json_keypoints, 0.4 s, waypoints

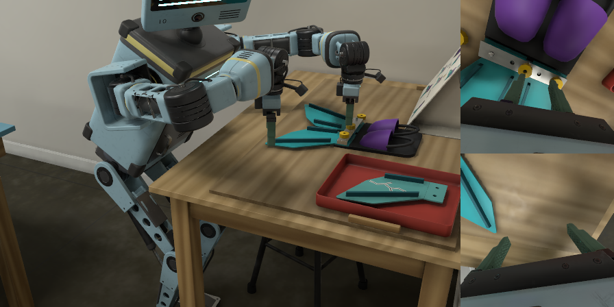R 439 -99 121, -1 0 -100, 43 -90 0, 110. L 588 179 84, 1 0 -100, 23 -97 1, 46. Base. Camera 963 -1298 703, -43 79 -44, 88 47 -3
{"right": {"points": [440.0, -99.4, 240.5, 411.3, -40.9, 120.7, 467.2, -157.9, 120.3]}, "left": {"points": [587.7, 179.2, 203.7, 595.8, 146.6, 83.9, 580.9, 210.7, 83.5]}, "base": [0.0, 0.0, 0.000]}

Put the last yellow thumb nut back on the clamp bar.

{"right": {"points": [439.6, -100.3, 241.0, 411.3, -42.0, 121.1, 467.1, -158.6, 120.9]}, "left": {"points": [585.9, 245.5, 203.7, 616.5, 231.5, 83.9, 557.2, 260.0, 83.5]}, "base": [0.0, -0.1, -0.001]}
